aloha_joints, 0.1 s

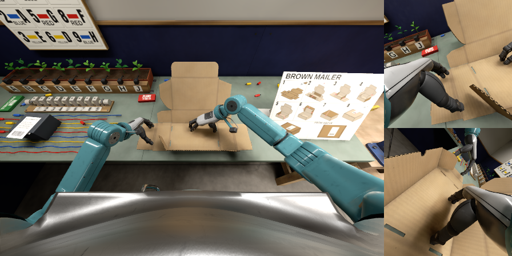R joints 37 23 -49 87 66 -66 -48, 438 -56 15, 7 2 -100, 8 100 2, 96, tips 15 -11 122, 21 105 124, 4 107 125. L joints -1 27 -12 122 23 -72 45, 398 194 44, 0 -40 -92, -98 -19 8, 84, tips 15 3 124, 21 -96 125, 4 -96 125. Torso joints 472. Base. Head 0 57. Camera 93 0 566, 54 0 -84, 0 -100 0
[-0.021, 0.471, -0.218, 2.138, 0.409, -1.258, 0.787, 0.87, 0.015, 0.003, 0.124, 0.021, -0.096, 0.125, 0.004, -0.096, 0.125, 0.654, 0.404, -0.857, 1.517, 1.144, -1.148, -0.846, 1.00, 0.015, -0.011, 0.122, 0.021, 0.105, 0.124, 0.004, 0.107, 0.125, 0.472, 0.000, 0.000, 0.000, 0.001, 0.999]

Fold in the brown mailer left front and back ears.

[-0.016, 0.470, -0.219, 2.134, 0.410, -1.260, 0.787, 0.87, 0.015, 0.002, 0.124, 0.021, -0.096, 0.125, 0.004, -0.096, 0.125, 0.651, 0.394, -0.872, 1.485, 1.140, -1.151, -0.861, 0.91, 0.015, -0.007, 0.123, 0.021, 0.106, 0.124, 0.007, 0.102, 0.127, 0.472, 0.000, 0.000, 0.000, 0.001, 0.999]
